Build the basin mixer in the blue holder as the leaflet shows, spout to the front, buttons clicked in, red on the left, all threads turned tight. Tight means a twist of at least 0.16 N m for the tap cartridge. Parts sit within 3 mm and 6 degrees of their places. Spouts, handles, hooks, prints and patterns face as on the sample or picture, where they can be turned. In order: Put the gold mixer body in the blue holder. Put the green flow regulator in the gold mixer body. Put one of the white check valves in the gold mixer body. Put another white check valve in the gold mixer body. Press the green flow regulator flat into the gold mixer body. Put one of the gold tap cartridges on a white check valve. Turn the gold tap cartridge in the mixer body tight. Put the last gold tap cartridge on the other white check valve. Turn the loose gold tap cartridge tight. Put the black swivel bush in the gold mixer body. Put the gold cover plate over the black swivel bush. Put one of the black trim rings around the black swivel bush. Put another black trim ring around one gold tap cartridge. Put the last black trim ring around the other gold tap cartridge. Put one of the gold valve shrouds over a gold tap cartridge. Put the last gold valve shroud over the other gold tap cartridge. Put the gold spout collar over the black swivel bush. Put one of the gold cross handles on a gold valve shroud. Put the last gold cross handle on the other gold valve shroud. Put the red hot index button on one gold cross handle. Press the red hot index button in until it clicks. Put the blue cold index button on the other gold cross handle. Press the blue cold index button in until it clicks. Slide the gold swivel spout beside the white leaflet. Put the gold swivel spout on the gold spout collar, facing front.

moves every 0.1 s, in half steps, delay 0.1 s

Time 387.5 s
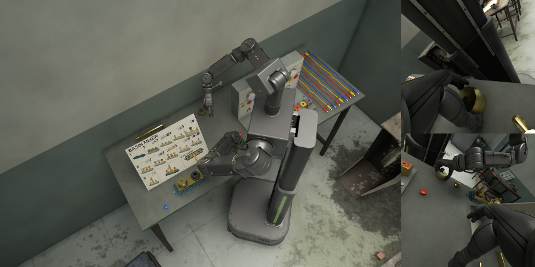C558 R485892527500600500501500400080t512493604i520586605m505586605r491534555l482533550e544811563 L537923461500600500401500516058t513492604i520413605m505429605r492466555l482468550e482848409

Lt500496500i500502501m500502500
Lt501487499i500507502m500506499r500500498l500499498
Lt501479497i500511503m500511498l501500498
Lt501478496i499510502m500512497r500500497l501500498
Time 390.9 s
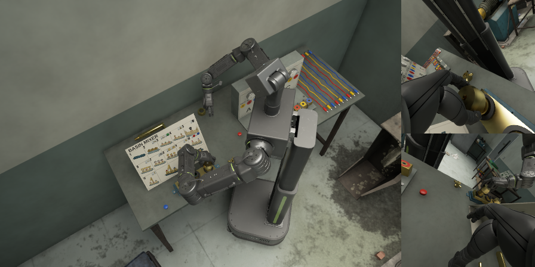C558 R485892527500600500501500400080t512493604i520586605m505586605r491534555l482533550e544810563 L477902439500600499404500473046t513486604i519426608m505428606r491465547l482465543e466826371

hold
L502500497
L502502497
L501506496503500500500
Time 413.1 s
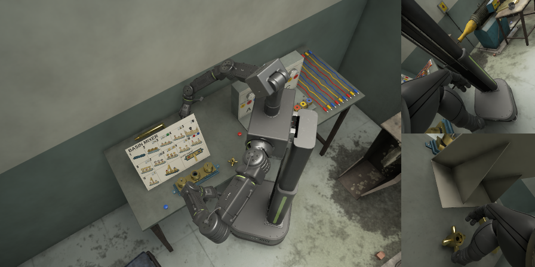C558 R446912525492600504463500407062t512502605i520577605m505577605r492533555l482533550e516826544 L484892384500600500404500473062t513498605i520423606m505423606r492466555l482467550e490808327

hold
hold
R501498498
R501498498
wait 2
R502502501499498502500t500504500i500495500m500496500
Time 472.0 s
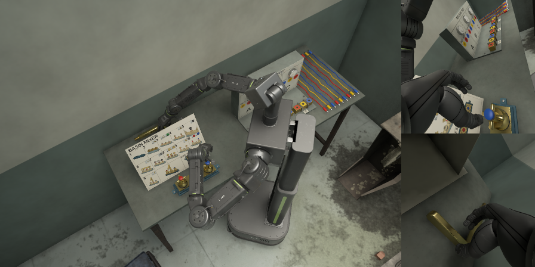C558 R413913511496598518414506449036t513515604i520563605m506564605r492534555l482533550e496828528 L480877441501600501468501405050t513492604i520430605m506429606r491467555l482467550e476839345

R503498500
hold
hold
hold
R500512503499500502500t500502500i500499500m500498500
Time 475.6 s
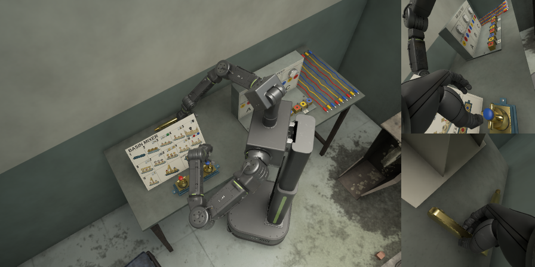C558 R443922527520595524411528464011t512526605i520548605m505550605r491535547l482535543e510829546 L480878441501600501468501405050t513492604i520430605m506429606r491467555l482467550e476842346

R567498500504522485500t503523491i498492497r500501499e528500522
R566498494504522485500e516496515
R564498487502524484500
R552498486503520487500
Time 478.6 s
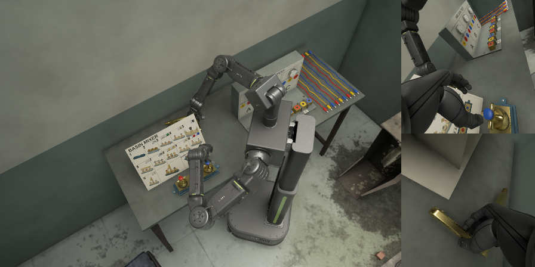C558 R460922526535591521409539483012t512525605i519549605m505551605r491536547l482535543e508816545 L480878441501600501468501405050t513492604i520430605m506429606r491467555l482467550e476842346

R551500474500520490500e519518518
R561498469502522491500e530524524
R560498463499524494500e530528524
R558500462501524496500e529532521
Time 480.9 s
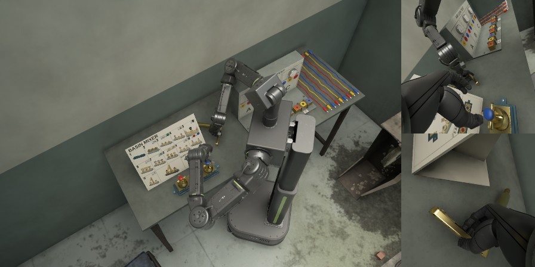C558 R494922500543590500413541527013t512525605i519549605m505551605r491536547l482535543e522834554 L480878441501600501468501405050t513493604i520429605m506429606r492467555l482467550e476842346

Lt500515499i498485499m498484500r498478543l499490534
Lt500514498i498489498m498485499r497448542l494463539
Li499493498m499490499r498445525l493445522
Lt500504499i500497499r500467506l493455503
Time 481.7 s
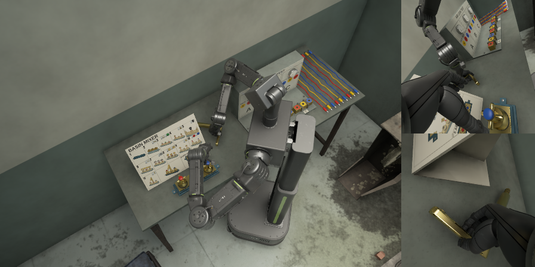C558 R494922500543590500413542527013t512525605i519549605m505551605r491536547l482535543e522834554 L480878441501600501468501405080t513511603i518410604m504410605r490412603l476415587e476842346

R503498500t500515495i500495498m500495498 Lt500491501i500505501m500505500r500504500l500509504
Rt500503500i500499500m500499500 Lt500485501i500510501m500511500r500510500
Rt500499500i500501500m500501500 Lt500491501i500512501m500513500r500511500
Rt500499500i499501500m500501500 Lt500494500i500505500m500506500r500510500
R501498498500500497500t500499500i499502500m500502500 Lt500497500i500505500m500505500r500504500
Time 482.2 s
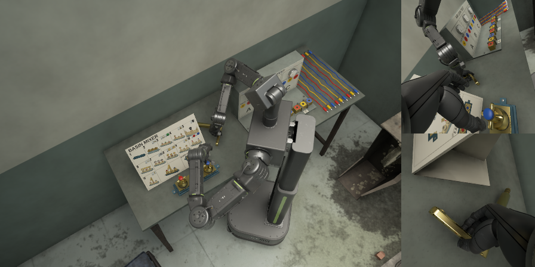C558 R495922500544590500414542527015t512523605i520551606m505551605r491536547l482535543e522834554 L480878441501600501468501405066t513499604i518420605m504420605r490419602l476423591e476842346

Rt500498500i500502500m500503500 Lt500490500i500504500m500502500r500503500
Rt500494499i500509500m500508500r500499502l500500501 Lt500498500i500501500m500501500r500501500
Rt501492499i500511500m500509500r500499503l500499503 Li500501500m500502500
Rt501495499i500509500r500497504l501498505 Lr500501500
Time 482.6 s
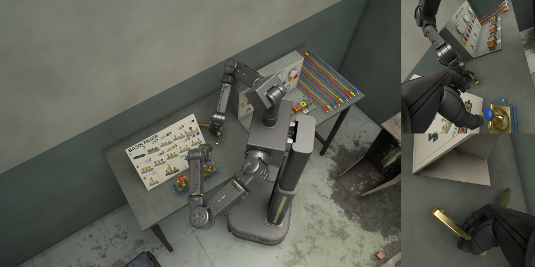C558 R495922500545589500414543527022t512520605i519554606m505555605r492536547l482535543e522833553 L480878441501600501468501405055t513493604i517425605m504424605r490424602l477424591e476842346

Ri501506500r500499505l500499504
Ri501505500
Rt500501500i501505500m501501500r500500502l500500501
Ri501505500r500500502l500500501
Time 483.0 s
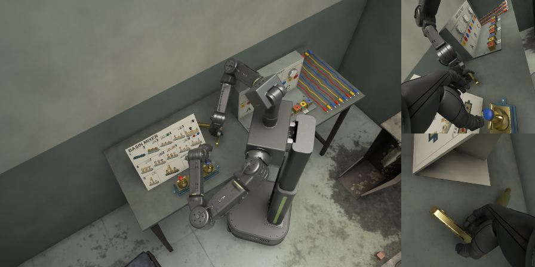C558 R495922500545589499414543527033t513515604i519560605m505562605r492533552l482533547e522833553 L480878441501600501468501405057t513495604i517425605m504426605r490425602l477424591e476842346

R503496500i501506501l500500501
R503488500r500500502l500500501
R503470500l501500501
R498450503e504468511 L506502505
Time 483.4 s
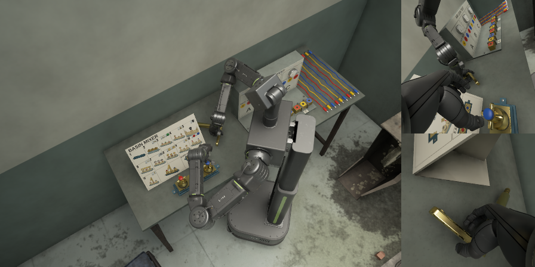C558 R495921500545589500414543527035t513516604i520565606m506563605r492534555l482533549e522833554 L480878441501600501468501405057t513495604i517425605m504426605r490425602l477424591e476842346

R491424511i500498500e510452516 L518508519
R481410523i499497500l500500501e519444521 L534516540502500501500
R468406541e530442524 L553526565
R455412556e534440525 L567534587502498504500
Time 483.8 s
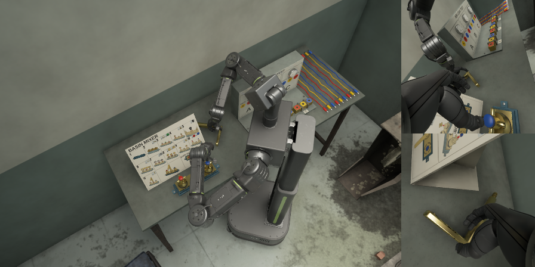C558 R492908502545590499414543527034t513516604i520564606m506563605r492534555l482533550e524826556 L483880445501600501468501405057t513496604i517425605m504426605r490425602l477424591e474844348

R449418567 L574540600501496506500
R445422569 L573542607502496507500
R445424569 L565544611502496507500
R442424569 L554546615502496507500
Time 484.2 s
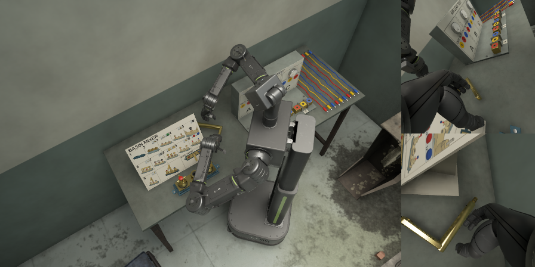C558 R483894514545589499414543527034t513516604i520563606m506563605r492534555l482533550e530817560 L495887462498600501469500405057t513496604i517425605m504426605r490425602l477424591e471853366

R442424569 L540548619502494507500
R442424566e507460501 L522548623504494508500
R445426566e497454495 L504550623504494508500
R448430561e497458495 L488550624504496508500
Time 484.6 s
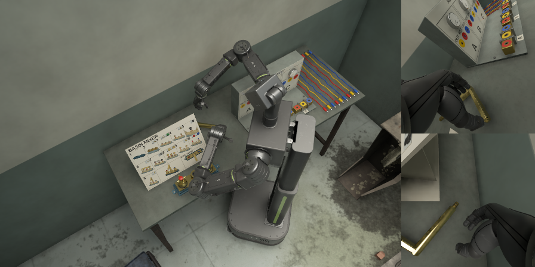C558 R473882526545589499414544527034t513516604i520563606m506563605r492534555l482533550e534811561 L501895483494600501472500404057t513496604i517425605m504426605r490425602l477424591e472862388

R458440549 L473550620504496508500
R471458533 L463552617504496508500
R485476516 L451554607504496508500
R493490505 L444554589503496505500
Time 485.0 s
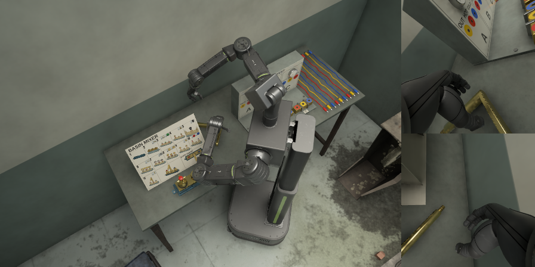C558 R467873534545589499414544527034t513516604i520563606m506563605r492534555l482533550e533806561 L497903501491600502474499403057t513496604i517425605m504426605r490425602l477424591e477864406

L444548560
L453536534503498502500
R502498497 L470520512
hold
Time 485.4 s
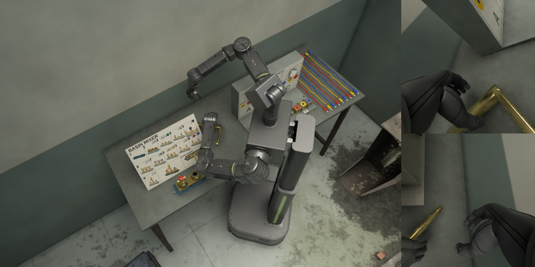C558 R465872535545589499414543527034t513516604i520563606m506563605r492534555l482533550e533805561 L487912515489599502476500403057t513496604i517425605m504426605r490425602l477424591e480863417

hold
R502498497
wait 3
R499498494 L501498496
hold
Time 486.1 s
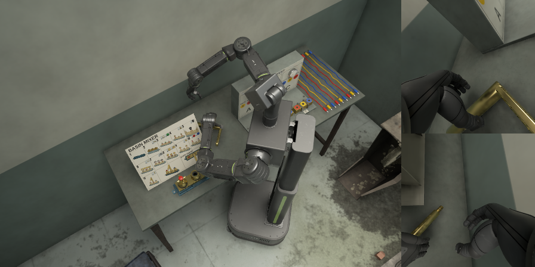C558 R466872535545589499414543527034t513516604i520563606m506563605r492534555l482533550e533805561 L486913515488599503476500403057t513496604i517425605m504426605r490425602l477424591e480863417

hold
hold
R501498498 L494508501501500506500t500498500i500502500m500502500r500501500l500504501
L490518502502500510500t500495500i500505500m500505500r500504500l500508501
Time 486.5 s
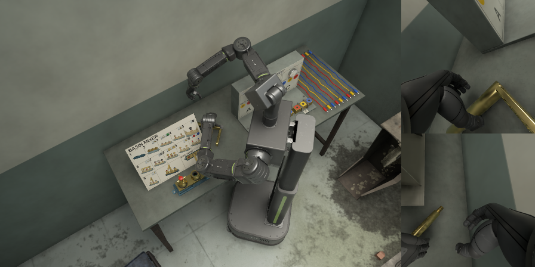C558 R465872534545589499414543527034t513516604i520563606m506563605r492534555l482533550e533805560 L486913515488599503476500403057t513496604i517425605m504426605r490425602l477424591e480863417

L489532504502500510500
L492538504502498507500t500495500i500505500m500505500r500504500l500506500
L497538500t500495500i500505500m500505500r500505500l500505500
L498534499500500503500t500495500i500505500m500505500r500505500l500505500
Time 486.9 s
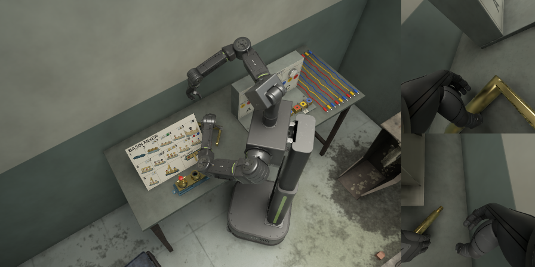C558 R465872535545589499414543527034t513516604i520563606m506563605r492534555l482533550e533805560 L484917516484599504476500403048t513491604i517430605m504431605r490429602l477432592e482864418

L501524498t500496500i500505500m500505500r500505500l500505500
L501516498t500496500i500505500m500505500r500505500l500505500
Lt500496500i500505500m500505500r500505500l500505500
Lt500496500i500505500m500505500r500505500l500505500
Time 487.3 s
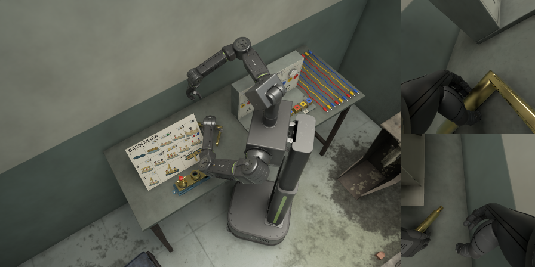C558 R465872535545589499414543527034t513516604i520563606m506563605r492534555l482533550e533805560 L484922516483598504476500403037t513486604i517436605m504437605r490435602l476438592e484866419

L502498497t500496500i500505500m500505500r500505500l501505500
Lt500496500i500505500m500505500r500506500l501505500
Lt500496500i500505500m500499500r499506500l500505500
Lt500498500i501500500r499506500l500505500
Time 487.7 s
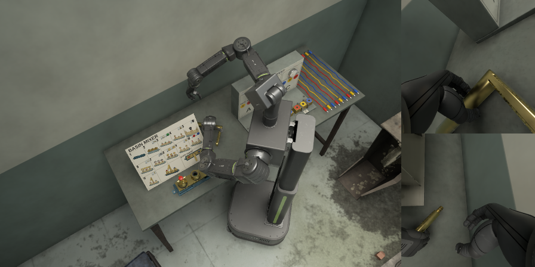C558 R465872535545589499414543527034t513516604i520563606m506563605r492534555l482533550e533805560 L484923516483598504476500403027t513482604i517441606m504441606r490441602l477444592e484866419

Lt501487497i500506498m500504499r500502499l500501500
Lt502474492i500513496m500508498r501504499l500499500
Lt504466486i499518494m500511497r501506498
Lt503467486m500509497r500506498
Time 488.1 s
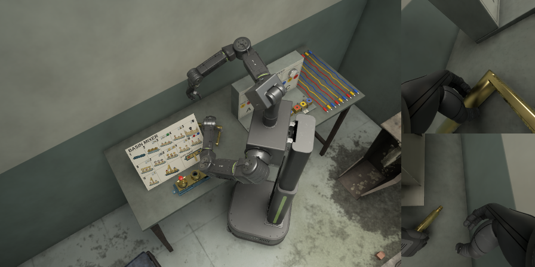C558 R465872535545589499414543527034t513516604i520563606m506563605r492534555l482533550e533805560 L484923516483598504476500403025t513480604i518443605m504442605r489443603l477447592e484866418

Lt503466485i499519493m500511496l500501500
hold
hold
hold
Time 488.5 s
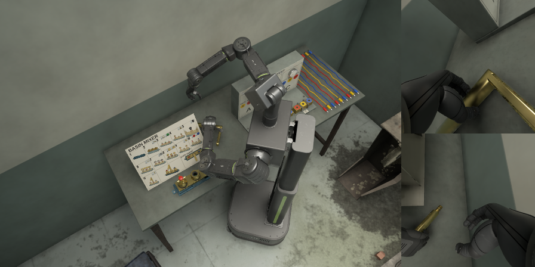C558 R465872535545589499414543527034t513516604i520563606m506563605r492534555l482533550e533805560 L484923516483598504476500403023t513479604i517443605m503443605r489444602l477447592e484866418

hold
L501496498
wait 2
L502490497
L502484497
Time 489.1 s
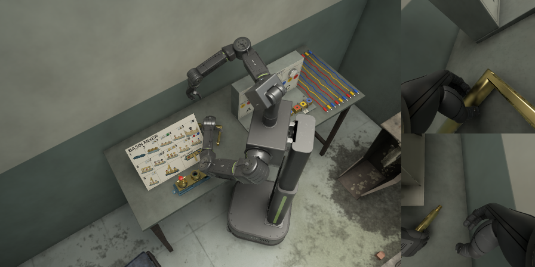C558 R465872535545589499414543527034t513516604i520563606m506563605r492534555l482533550e533805560 L484923516483598504476500403023t514479604i517443605m503443605r489444602l477447592e484866419

L502474497
L502468497
L502462497t500467485r501504499
L502458497
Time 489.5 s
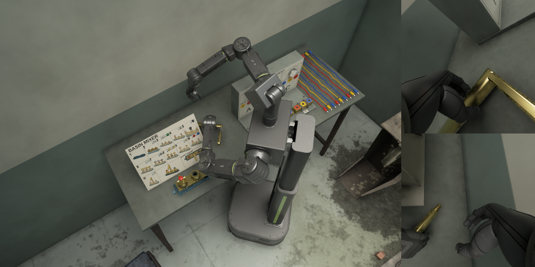C558 R465872535545589499414543527034t513516604i520563606m506563605r492534555l482533550e533805560 L484921516483598504476500403023t515479604i517443605m503443605r489445602l477447592e483865418

L502466497
hold
hold
hold
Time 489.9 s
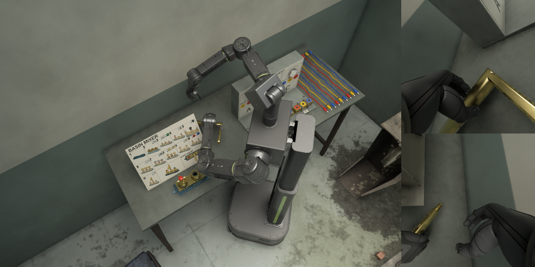C558 R465872535545589499414543527034t513516604i520563606m506563605r492534555l482533550e533805560 L484915516483598504476500403023t515479604i517443605m503443605r490445602l477447592e481864418

hold
hold
Lt499467485
L502496497
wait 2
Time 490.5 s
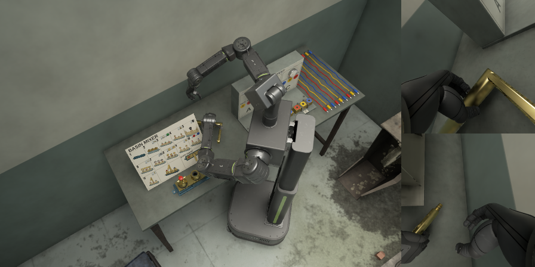C558 R465872535545589499414543527034t513516604i520563606m506563605r492534555l482533550e533805560 L484915516483598504476500403023t514479604i517443605m503443605r490445602l477447592e481864418

L504480495
L508460493e484482498
L517436488500498497500t498467485e468464492
L527420478500496490500e463460486
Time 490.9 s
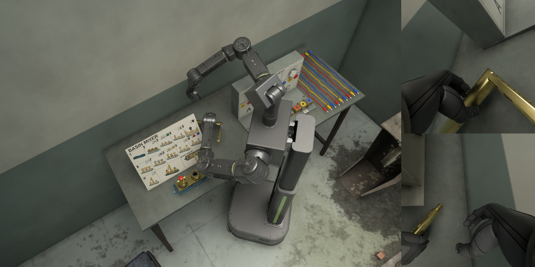C558 R465872535545589499414543527034t513516604i520563606m506563605r492534555l482533550e533805560 L484913516483598504476500403023t514479604i517443605m503443605r490445602l477447592e481863417

L535410472503492480500e465468477
L539406467504490470500e474482469
L540406466504488463500e481492467
L540406466505488458500e485496468
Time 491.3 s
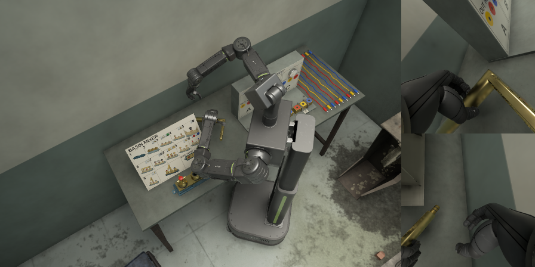C558 R465872535545589499414543527034t513516604i520563606m506563605r492534555l482533550e533805560 L489901513490599505479503402023t512479604i517444605m503443605r489444602l477448592e475858413

L539410467507486457500e491502467
L539412467508486455500e492504468
L539414467506486454500
L536418468506486454500
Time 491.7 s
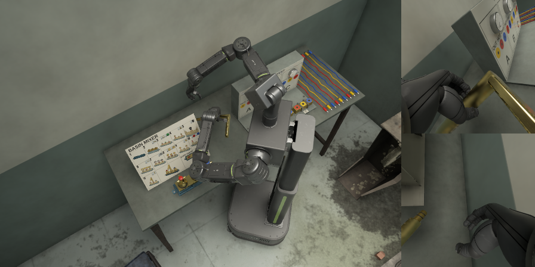C558 R465872535545589499414543527034t513516604i520563606m506563605r492534555l482533550e533805560 L497884507516598510490512401023t511480604i517444605m503443605r489443602l477448592e473858407

L533420465506486454500t503466485i499517494
L527422463506486454500
L518424455508486455500
L507428449508486455500
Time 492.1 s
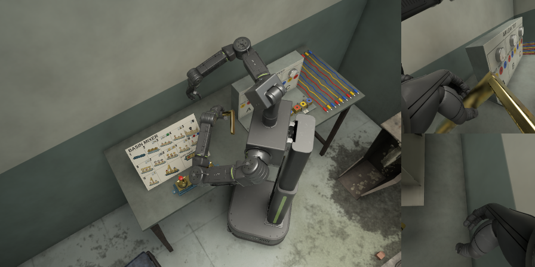C558 R465872535545589499414543527034t513516604i520563606m506563605r492534555l482533550e533805560 L503871502541590517502517402023t510480604i516445605m503443605r489443602l477448592e473861402

L493436441506486454500t505466486
L480442435505486455500
L467452430505486455500
L457462429506486454500t506465485i501516495
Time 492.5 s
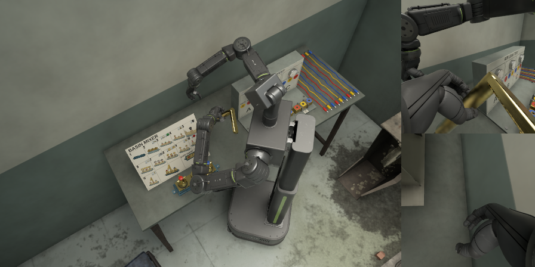C558 R465872535545589499414543527034t513516604i520563606m506563605r492534555l482533550e533805560 L504860494559577524514519403023t509480604i516445605m503443605r489443602l477448592e474864392

L447472429508486455500
L441478427508486455500
L436480426508484455500
L433480423506484454500
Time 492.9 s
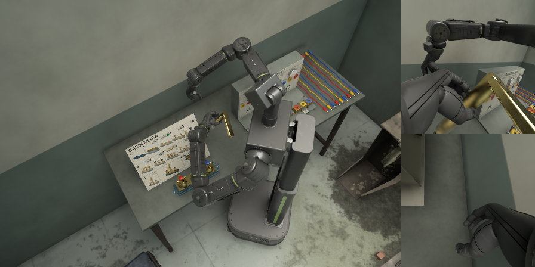C558 R465872535545589499414543527034t513516604i520563606m506563605r492534555l482533550e533805560 L496853481576555534529518406023t510480604i518445605m503443605r489443602l477448592e478867378

L432482422507486457500t507465485
L433482421505488458500
L434484419506488461500
L435488418505490465500t508465485
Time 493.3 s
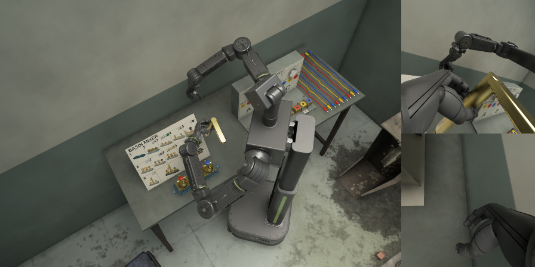C558 R465872535545589499414543527034t513516604i520563606m506563605r492534555l482533550e533805561 L485849469584533543541512410023t509480604i518445605m503443605r490442602l477448592e483869366

L437494416503492477500
L439500416
L443510414501498496500
L448520415t509465484
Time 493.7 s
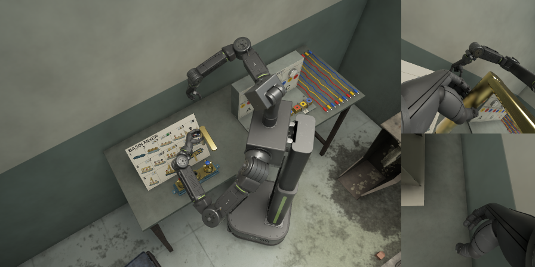C558 R465872535545589499414543527034t513516604i520563606m506563605r492534555l482533550e533805560 L474848455586518548547508412023t510480604i518445605m503443605r490442602l477448592e488869356

L453532414
L459540416e512480459
L465552418e511476458
L470562425i499518494e507472459
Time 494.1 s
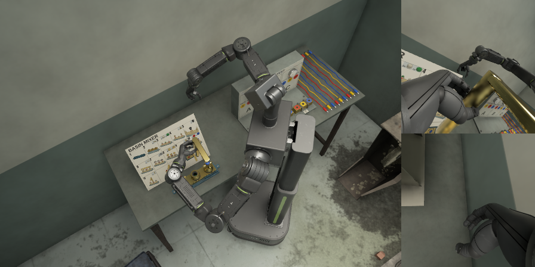C558 R465872534545589499414543527034t513516604i520563606m506563605r492534555l482533550e533805560 L465852441586518548548508412023t512480604i518444605m503443605r490443602l477448592e491867350

L475574439e507482472
L482580455e506494489
L490574474e505506504
L499560489e504512511
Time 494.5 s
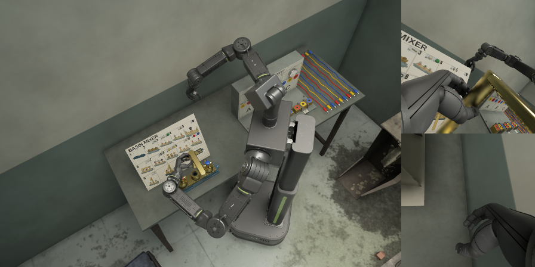C558 R465872534545589500414543527034t513516604i520563606m506563605r492534555l482533550e533805560 L460864430586517548548508412023t513479604i518444606m503443605r490443602l477448592e493863344

L502536497
hold
hold
hold
